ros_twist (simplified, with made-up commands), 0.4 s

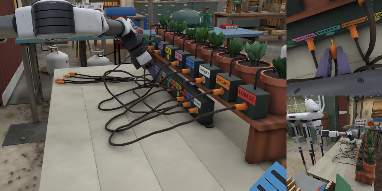R 857 37 65, 53 -4 -85, -7 -100 0, 12. Base. Camera 545 -944 388, 24 90 -36, 97 -26 0

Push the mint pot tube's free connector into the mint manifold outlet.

twist: {linear: {x: 0.009, y: 0.002, z: -0.040}, angular: {x: 0.00, y: 0.00, z: 0.12}}
gripper: {position: 0.000}
cmd_vel: {linear: {x: 0.000, y: 0.000}, angular: {z: 0.000}}
